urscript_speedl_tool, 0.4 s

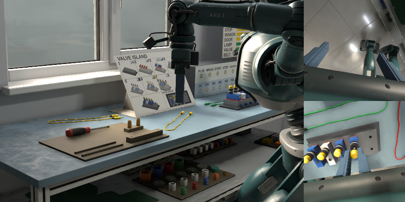R 486 349 2221, 0 100 0, 69 0 72, 16. L 77 216 1126, 0 100 0, 8 0 100, 110. Base. Camera 475, 0 21 98, 100 -1 0

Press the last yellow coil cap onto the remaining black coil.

speedl(in_tool([0.003, 0.000, 0.007, -0.01, 0.01, 0.00]), a=5) # right
rq_move(255) # right
speedl(in_tool([0.000, 0.000, 0.000, 0.00, 0.00, 0.00]), a=5) # left
rq_move(0) # left
set_base([0.000, 0.000, 0.000])
